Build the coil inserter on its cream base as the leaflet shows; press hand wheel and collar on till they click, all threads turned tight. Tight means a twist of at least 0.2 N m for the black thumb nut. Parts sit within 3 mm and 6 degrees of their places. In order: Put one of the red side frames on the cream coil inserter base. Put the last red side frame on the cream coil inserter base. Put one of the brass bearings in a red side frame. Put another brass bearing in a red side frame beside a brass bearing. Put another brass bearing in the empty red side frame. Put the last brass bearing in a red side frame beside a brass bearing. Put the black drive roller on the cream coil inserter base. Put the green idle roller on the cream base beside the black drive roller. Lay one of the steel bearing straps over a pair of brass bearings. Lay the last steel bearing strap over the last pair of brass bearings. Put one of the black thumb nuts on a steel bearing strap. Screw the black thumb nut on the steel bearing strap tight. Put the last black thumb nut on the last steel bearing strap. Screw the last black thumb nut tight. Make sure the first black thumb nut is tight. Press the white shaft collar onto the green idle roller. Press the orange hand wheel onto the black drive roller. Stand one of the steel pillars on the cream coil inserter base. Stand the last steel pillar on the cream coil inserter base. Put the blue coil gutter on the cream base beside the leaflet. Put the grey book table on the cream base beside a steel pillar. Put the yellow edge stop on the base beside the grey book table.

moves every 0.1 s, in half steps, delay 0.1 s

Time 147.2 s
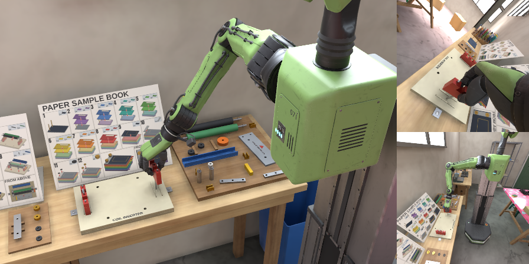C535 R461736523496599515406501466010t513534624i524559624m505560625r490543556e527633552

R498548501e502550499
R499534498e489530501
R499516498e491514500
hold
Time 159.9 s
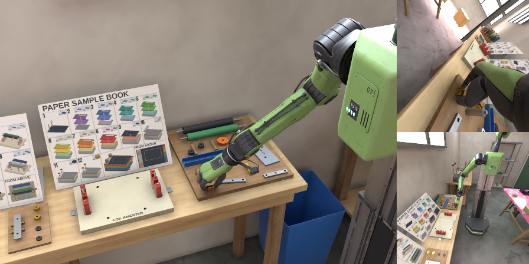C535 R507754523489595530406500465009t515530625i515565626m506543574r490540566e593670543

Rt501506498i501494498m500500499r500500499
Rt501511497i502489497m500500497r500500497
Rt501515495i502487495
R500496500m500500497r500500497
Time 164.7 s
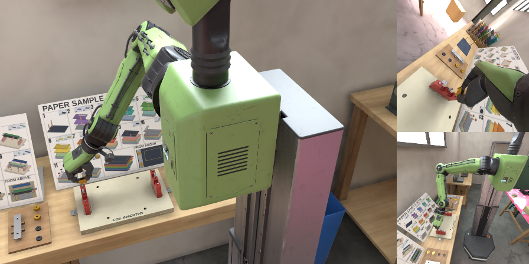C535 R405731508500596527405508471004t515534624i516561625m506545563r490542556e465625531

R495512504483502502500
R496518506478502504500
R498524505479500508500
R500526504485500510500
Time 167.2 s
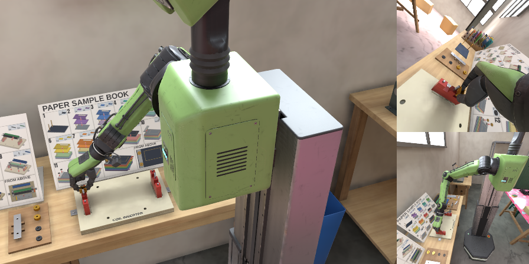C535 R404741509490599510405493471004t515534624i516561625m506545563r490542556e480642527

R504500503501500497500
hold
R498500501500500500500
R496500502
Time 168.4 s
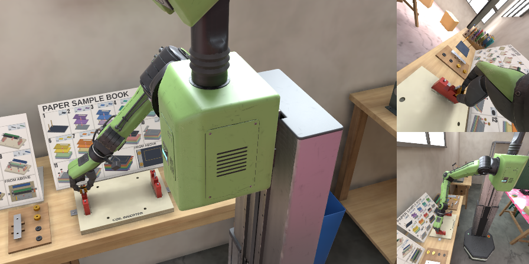C535 R404741509490598517405496471004t516534624i516560625m506545563r490542556e481643527

R501504497509500500500
R500502500506500499500
R500502500
hold
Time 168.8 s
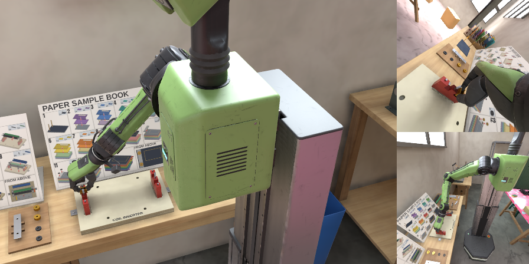C535 R404741509490597522405497470004t515534624i516560625m506545563r490542556e482645526

hold
R500506500503500501500
R500510500
R500510500503500501500
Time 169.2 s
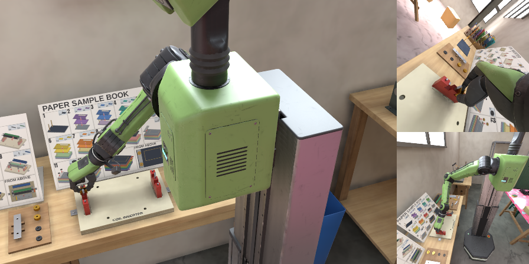C535 R405742509490597523405497470004t515534624i516560625m506545563r490542556e482646526

R498510501501500502500
R498508501
R501506502
R501504502
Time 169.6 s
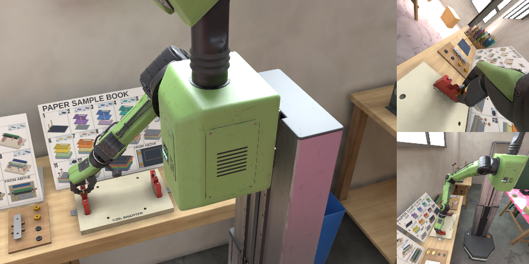C535 R404744509489596524405496470004t515534624i516560625m506545563r490542556e484649524

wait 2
Rt501512496r500501500
Rt501506498i501494498m500500502r500500502
Rt500495500i500504500m500497504r500499505
Rt500488501i499512501m500499509r500497509
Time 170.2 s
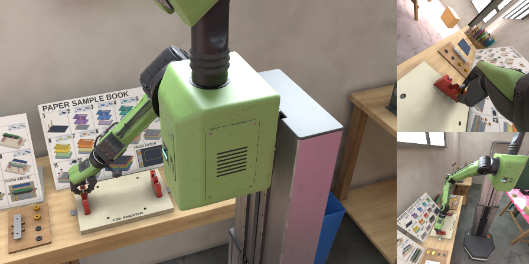C535 R404744509489596524405496470004t515533624i516560625m506545564r490543557e484649524

Rt500487501i499513501m500500508
Ri499512500
Rt500497500i500503500m500500502
Rm500500502
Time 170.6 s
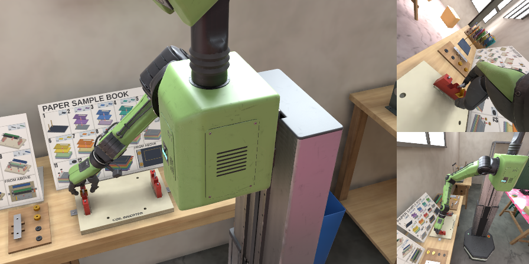C535 R405744509489596524405496470022t515521625i515573625m507543573r490540565e484649524

R499496498i500498500
R498482501501500497500
R498466505502502495500
R492448515507512492500
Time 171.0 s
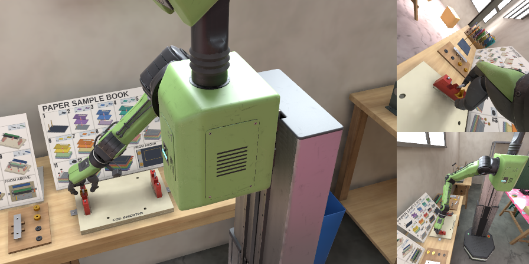C535 R404744509489596524405496470023t515521625i515573625m507543574r490540566e483648525

R483438526512524492500
R474442534513538500500
R472452542512548507500
R474464548511552514500
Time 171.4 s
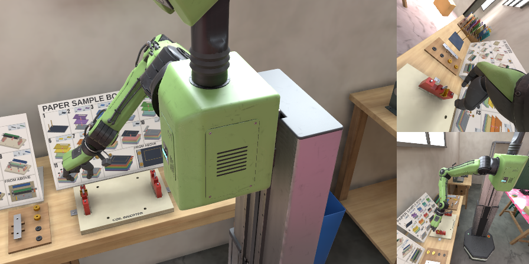C535 R401732514497595532401502485022t515521625i515573625m507543574r490540566e472633530

R480472550512554516500
R491486546510554515500
R496492542507554514500
R503498534504556513500
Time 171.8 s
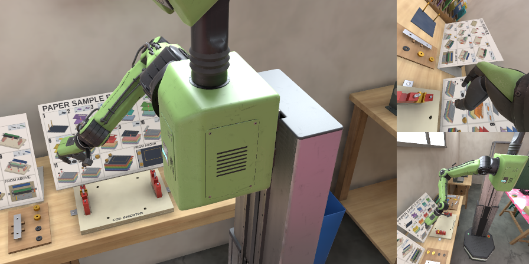C535 R398726525501592539403491523022t515521625i515573625m507543574r490540566e472637528

R508502525503556512500
R516508515502556508500
R520510504499556507500
R524514491497556504500
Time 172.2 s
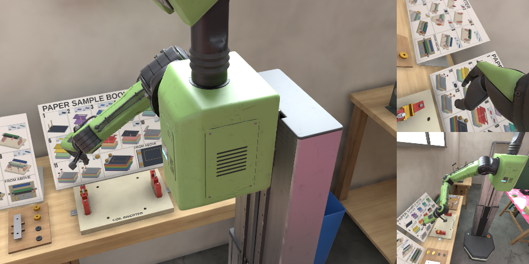C535 R400727530510592539421484559022t515521625i515573625m507543574r490540566e475650523

R526516481496556502500
R526516467495552498500
R526514461496546495500
R520512459496538495500
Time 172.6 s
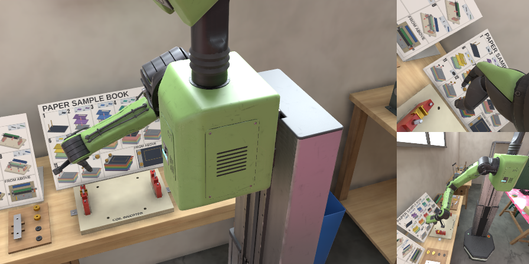C535 R405731526522593530450484585022t515521625i515573625m507543574r490540566e474664513

R516510464496528495500
R509504478496516497500
hold
R500500500500500500500
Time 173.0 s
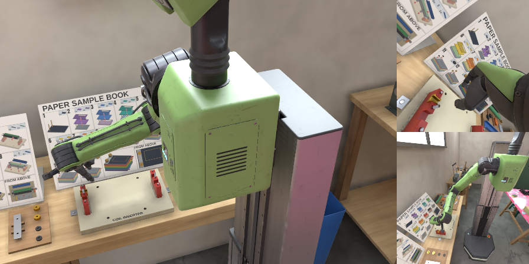C535 R409733518530593521469488594022t515521625i515573625m507543574r490540566e471670506

hold
hold
B496500500
B489500500
B481500500
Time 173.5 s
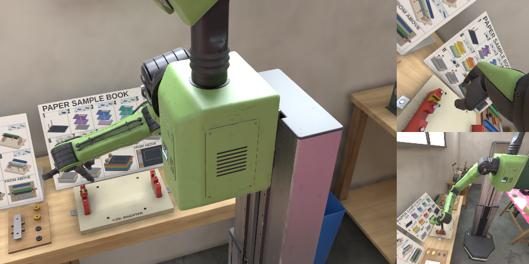C535 R409733518530593521469488594022t515521625i515573625m507543574r490540566e472670506

B473500500
B465500499
B458500499
B451500499
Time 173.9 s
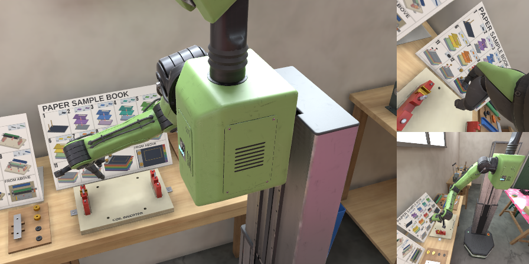C535 R419733522530593521469488594022t515521625i515573625m507543574r490540566e481670510

B445500500
B440500500
B436500500
B432500499
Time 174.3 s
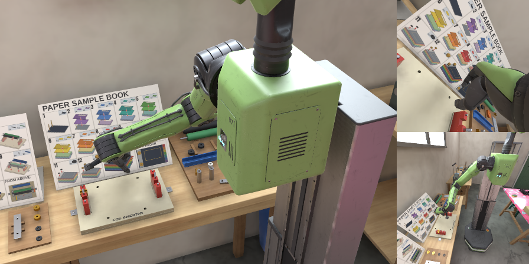C535 R440733530530593521469488594022t515521625i515573625m507543574r490540566e502670517

B428500499
B426500499
B425500499
B425500499
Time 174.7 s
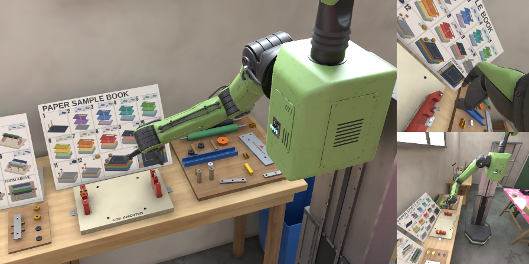C535 R468733540530593521469488594022t515521625i515573625m507543574r490540566e530670527

B425500499
B427500499
B429500499
B432500500
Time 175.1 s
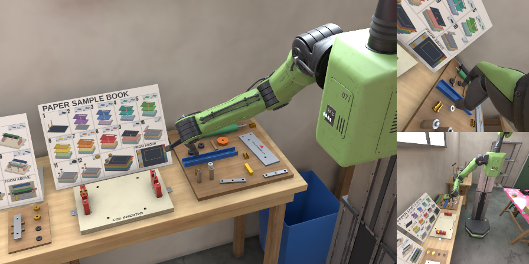C535 R494733549530593521469488594022t515521625i515573625m507543574r490540566e559670538

B436500500
B441500500
B447500499
B453500499
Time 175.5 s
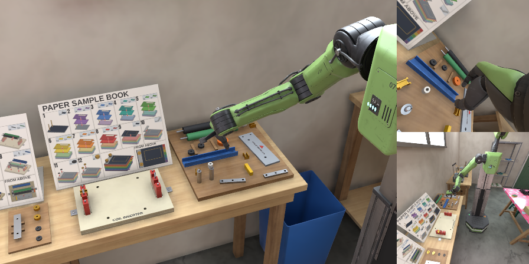C535 R523733560530593521469488595022t515521625i515573625m507543574r490540566e585670547

B460500500
B467500500
B474500500
B482500500
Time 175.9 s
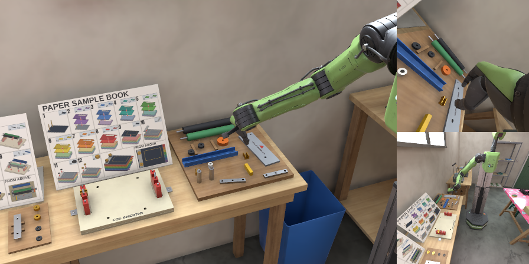C535 R539733566530593521470488595022t515521625i515573625m507543574r490540566e601670553

B491500500
hold
hold
R490524498496502500500t500504500i500497500
